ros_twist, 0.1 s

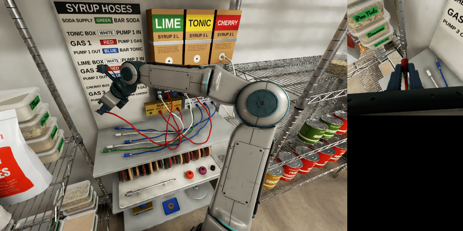R 556 179 232, 41 58 -70, 82 -57 1, 13. Base. Head -23 34. Camera 5 115 531, 76 -33 -56, -39 -92 0

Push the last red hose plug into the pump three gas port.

twist: {linear: {x: -0.015, y: -0.243, z: 0.011}, angular: {x: 0.02, y: 0.00, z: -0.47}}
gripper: {position: 0.000}
cmd_vel: {linear: {x: 0.000, y: 0.000}, angular: {z: 0.00}}
head: {pan: 0.00, tilt: 0.00}
